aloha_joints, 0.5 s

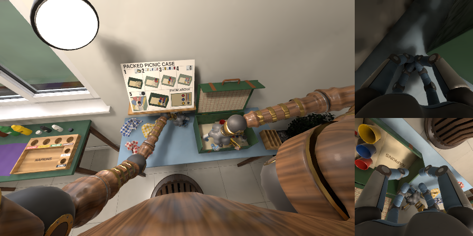R joints 69 96 -137 147 42 -55 10, 371 -280 268, 14 10 -98, 15 98 12, 46, tips 0 -33 179, 32 0 179, 0 33 179, -32 0 178. L joints -11 19 -17 64 43 -58 92, 669 -173 40, 16 -66 -73, -26 -75 62, 2, tips 0 13 178, 13 1 178, -1 -8 175, -13 2 178. Torso joints 556. Base. Camera 105 -13 1007, 53 -7 -84, -13 -99 0
[-0.196, 0.333, -0.299, 1.122, 0.755, -1.009, 1.601, 0.01, 0.000, 0.013, 0.178, 0.013, 0.001, 0.178, -0.001, -0.008, 0.175, -0.013, 0.002, 0.178, 1.203, 1.683, -2.388, 2.559, 0.729, -0.952, 0.173, 0.24, 0.000, -0.033, 0.179, 0.032, 0.000, 0.179, 0.000, 0.033, 0.179, -0.032, 0.000, 0.178, 0.556, 0.000, 0.000, 0.000]

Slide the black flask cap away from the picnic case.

[-0.163, 0.238, -0.290, 1.250, 0.723, -1.055, 1.603, 0.00, 0.000, 0.011, 0.177, 0.009, 0.000, 0.177, -0.003, -0.009, 0.176, -0.010, 0.003, 0.177, 1.204, 1.683, -2.388, 2.559, 0.730, -0.951, 0.172, 0.23, 0.000, -0.033, 0.179, 0.033, 0.000, 0.179, 0.000, 0.033, 0.179, -0.032, 0.000, 0.178, 0.556, 0.000, 0.000, 0.000]
